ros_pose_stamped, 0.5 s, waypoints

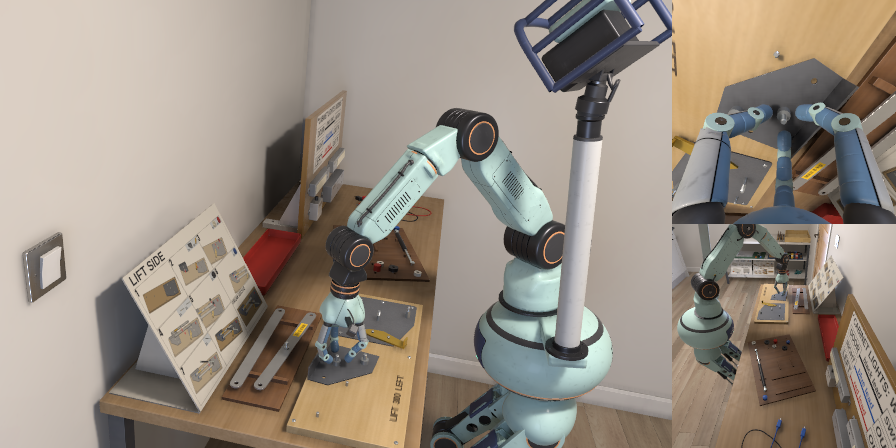R 387 336 51, 0 0 -100, 99 -12 0, 32, tips 0 -24 147, 21 12 147, -20 12 147. Base. Camera 247 1396 784, 15 -91 -38, -98 -20 9
pose: {position: {x: 0.3872, y: 0.3358, z: 0.0507}, orientation: {x: 0.747, y: 0.664, z: -0.001, w: 0.002}}
gripper: {position: 0.0318}
thumb: {thumb_x: 0.0000, thumb_y: -0.0240, thumb_z: 0.1469}
index: {index_x: 0.0208, index_y: 0.0120, index_z: 0.1467}
middle: {middle_x: -0.0204, middle_y: 0.0122, middle_z: 0.1469}
base: {forward: 0.0000, left: 0.0000, turn_left: 0.000}

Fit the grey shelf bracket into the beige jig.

pose: {position: {x: 0.3873, y: 0.3357, z: 0.0359}, orientation: {x: 0.747, y: 0.664, z: 0.000, w: 0.002}}
gripper: {position: 0.0320}
thumb: {thumb_x: 0.0000, thumb_y: -0.0241, thumb_z: 0.1469}
index: {index_x: 0.0209, index_y: 0.0119, index_z: 0.1466}
middle: {middle_x: -0.0204, middle_y: 0.0123, middle_z: 0.1469}
base: {forward: -0.0001, left: 0.0000, turn_left: 0.000}
